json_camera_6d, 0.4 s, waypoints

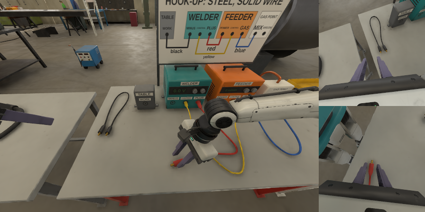R 76 211 424, -29 74 60, -31 -67 68, 36. L -392 47 353, 7 29 95, 99 11 -11, 40. Base. Head 0 45. Camera 511, 0 -71 -70
{"right": {"position": [0.076, 0.211, 0.424], "rotation": [-0.907, -0.011, -0.421, -0.307, -0.667, 0.679], "gripper": 0.036}, "left": {"position": [-0.392, 0.047, 0.353], "rotation": [0.136, -0.950, 0.281, 0.988, 0.110, -0.108], "gripper": 0.040}, "base": [0.000, 0.000, 0.000], "head": [0.000, 0.779]}

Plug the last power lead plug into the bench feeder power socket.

{"right": {"position": [0.088, 0.240, 0.459], "rotation": [-0.850, -0.140, -0.507, -0.298, -0.666, 0.683], "gripper": 0.036}, "left": {"position": [-0.392, 0.047, 0.353], "rotation": [0.136, -0.950, 0.281, 0.988, 0.110, -0.107], "gripper": 0.040}, "base": [0.000, 0.000, 0.000], "head": [0.002, 0.778]}
